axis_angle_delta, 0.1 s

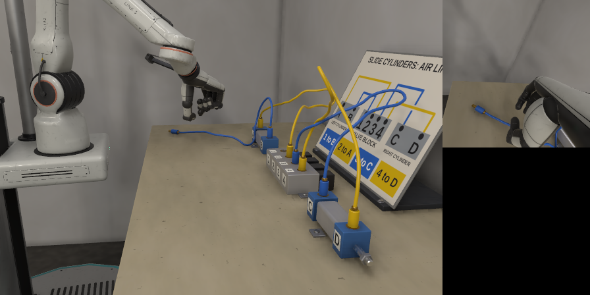R 474 0 70, -1 24 -97, 74 65 16, 10, tips 24 45 155, 25 89 157, 9 62 105, -14 57 94, -30 55 84. Base. Camera 244 -1207 332, 24 93 -28, 97 -25 0

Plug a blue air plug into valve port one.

position: -2.3 2.7 -1.2; rotation: 0.51 0.86 0.00 12.5; thumb: 0.0 0.0 0.0; index: 0.0 0.0 0.0; middle: 0.0 0.0 0.0; ring: 0.0 0.0 0.0; little: 0.0 0.1 -0.1
base: 0.0 0.0 0.0
